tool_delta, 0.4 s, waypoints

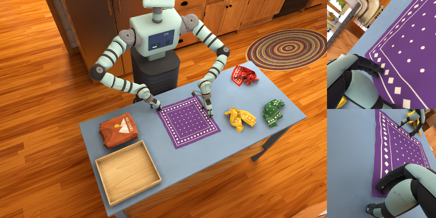R -22 1243 858, -10 99 2, 98 10 -17, 29, tips 13 18 105, 18 60 105, 3 61 105. L 329 1245 831, 1 100 -2, -42 3 91, 70, tips 12 2 105, 18 -80 106, 3 -80 105. Base. Camera 2098, 2 82 57, 100 -3 0

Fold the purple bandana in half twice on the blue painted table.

R500498485499500501501t500500500i500501500m500500501 L500500502501500500501t499500500i500500500m500500500 B500500500
